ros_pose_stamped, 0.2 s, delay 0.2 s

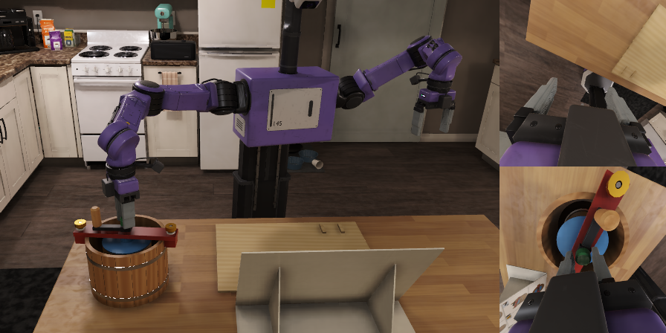R 497 -588 1075, 0 0 -100, -98 -22 0, 35. L 478 325 1216, 0 0 -100, 0 -100 0, 94. Base. Camera 1561 -667 1695, -85 32 -41, 34 94 3
right_pose: {position: {x: 0.4974, y: -0.5881, z: 1.0750}, orientation: {x: -0.780, y: 0.626, z: -0.002, w: 0.001}}
right_gripper: {position: 0.0348}
left_pose: {position: {x: 0.4775, y: 0.3245, z: 1.2165}, orientation: {x: 1.000, y: -0.001, z: 0.002, w: 0.001}}
left_gripper: {position: 0.0940}
base: {forward: 0.0000, left: 0.0000, turn_left: 0.000}

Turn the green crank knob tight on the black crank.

right_pose: {position: {x: 0.4979, y: -0.5881, z: 1.0750}, orientation: {x: -0.851, y: 0.526, z: -0.005, w: 0.002}}
right_gripper: {position: 0.0213}
left_pose: {position: {x: 0.4776, y: 0.3240, z: 1.2165}, orientation: {x: 1.000, y: -0.001, z: 0.002, w: 0.001}}
base: {forward: -0.0001, left: 0.0000, turn_left: 0.000}
